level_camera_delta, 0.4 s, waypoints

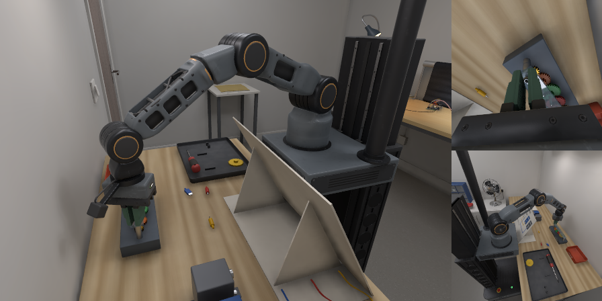R -209 399 492, 1 100 0, -100 1 9, 8. Base. Camera 498, 0 43 90, 100 1 0

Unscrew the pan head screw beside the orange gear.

R499500500499389499497 B500500500
